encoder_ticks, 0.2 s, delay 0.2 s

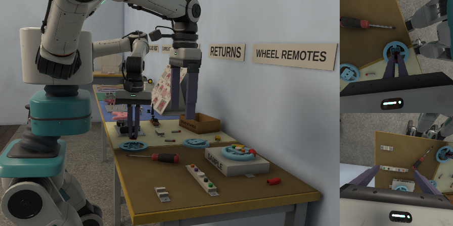R joints -16 125 24 114 -58 81 -147, 375 -343 214, 0 0 -100, 0 100 0, 128. L joints 102 5 -104 114 -83 74 1, 291 -32 55, -1 1 -100, -97 26 1, 10. Torso joints 314. Base. Camera 122 -1105 379, 27 94 -22, 96 -27 4
1870,3465,2321,3342,1392,2975,379,128,3211,2104,864,3342,1101,2886,2061,10,314,0,0,2048

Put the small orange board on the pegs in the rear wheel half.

1870,3464,2321,3341,1392,2975,379,128,3201,2100,853,3342,1082,2875,2064,8,314,0,0,2048
